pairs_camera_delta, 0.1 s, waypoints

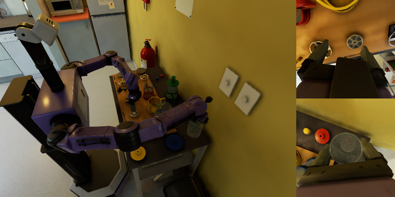R 282 119 867, 31 42 85, 74 46 -50, 81. L -86 40 1032, 3 71 70, -19 69 -70, 94. Base. Camera 818, -3 -71 -70

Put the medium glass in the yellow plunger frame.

R: position x=+0 y=+0 z=+0 rotation rx=-0.3 ry=+0.4 rz=+0.5 grip=-5 | L: position x=+12 y=-45 z=+14 rotation rx=+0.2 ry=+1.4 rz=+1.6 | base forward=+0 left=+0 turn_left=+0.0
